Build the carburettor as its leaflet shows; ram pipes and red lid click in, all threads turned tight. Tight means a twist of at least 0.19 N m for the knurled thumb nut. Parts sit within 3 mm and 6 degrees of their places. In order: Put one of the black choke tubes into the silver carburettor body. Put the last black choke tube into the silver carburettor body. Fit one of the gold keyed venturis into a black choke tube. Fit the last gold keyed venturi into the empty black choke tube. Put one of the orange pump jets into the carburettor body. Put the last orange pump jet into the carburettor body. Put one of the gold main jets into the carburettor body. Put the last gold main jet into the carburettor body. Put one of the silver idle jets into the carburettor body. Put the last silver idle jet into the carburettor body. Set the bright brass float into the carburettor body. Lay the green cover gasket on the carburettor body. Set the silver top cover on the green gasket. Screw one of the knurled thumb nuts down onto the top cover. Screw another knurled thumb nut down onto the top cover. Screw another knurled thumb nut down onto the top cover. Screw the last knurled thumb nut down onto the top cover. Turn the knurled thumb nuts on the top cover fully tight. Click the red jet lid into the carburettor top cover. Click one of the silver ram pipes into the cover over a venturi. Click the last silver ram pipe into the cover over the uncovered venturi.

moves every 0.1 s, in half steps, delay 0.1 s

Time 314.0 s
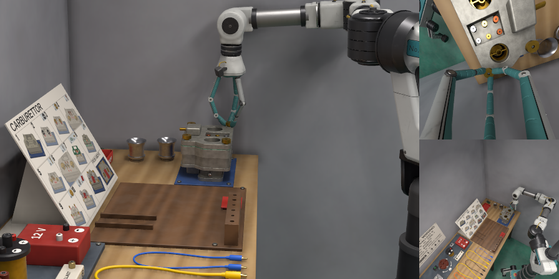C516 R518628743501600505462496592011t500486698i510506698m495508699e607546731

R500496494502636507500i483490493m516483491
R498496495502634507500e493510502
R498498495499634508500i484490493m515482491
R498498495499634508500e491508501
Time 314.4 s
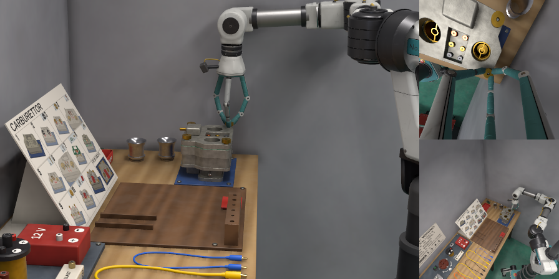C516 R518628743501600505541495591010t500486699i509506698m495508699e607546731

R498498495500636506500i483490493m518484491e491506501
R495496496502634507500e491508501
R495498496502634507500
R497496497502634507500e493510502
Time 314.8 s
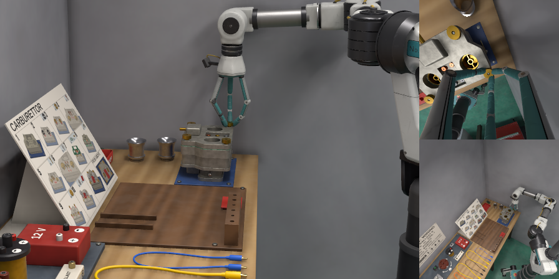C516 R518628743501600505595498532011t500486698i509506698m497510699e607547731

R497496497502634507500t500515495m515481491
R496498499502634507500e493512502
R496498499502634507500
R496498499501636509500m516482491e491510501
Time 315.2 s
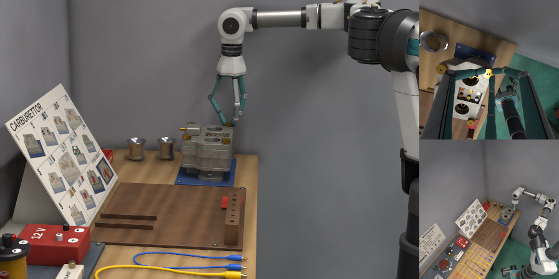C516 R518628743501600505589502454011t500486698i510506698m497510699e607548731

R497498501501636509500
R497498501501634509500e496510501
R499496502500632506500
R499496502500624506500i480490492m513481492e491512501
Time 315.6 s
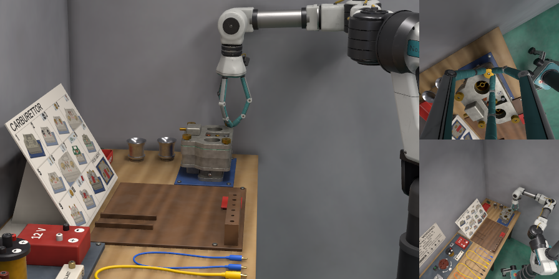C516 R518628742500600505527505404013t500486699i511506699m499511698e607549731

R499498502501618504500
R502498501502612505500e491512501
R502498501501610504500i479491491m512481492
R504498501501610504500t500516495i479491492m513482492e497508501
